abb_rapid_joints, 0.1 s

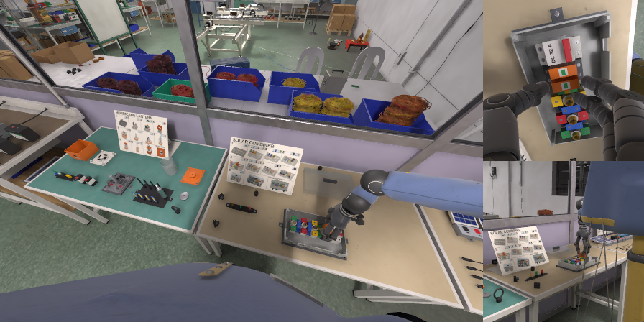R joints 81 60 -117 125 -62 -21 -15, 486 -330 90, -3 4 -100, -97 25 4, 45, tips 0 -35 177, 15 38 178, -15 27 176. Torso joints 844. Base. Camera 130 10 906, 62 16 -77, 24 -97 -1
MoveAbsJ [81.4,59.9,-117.3,125.4,-62.0,-20.7,-14.9], vmax, fine, tool0;
g_MoveTo 44.7;
Set_thumb [0.0,-34.7,176.6];
Set_index [15.2,37.9,178.5];
Set_middle [-15.2,27.2,176.2];
Set_torso [844.4];
Set_base [0.0,0.0,0.0];

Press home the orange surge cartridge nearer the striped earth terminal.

g_MoveTo 52.0;
Set_thumb [0.0,-37.3,176.5];
Set_index [15.2,37.3,178.5];
Set_middle [-15.2,34.8,177.8];
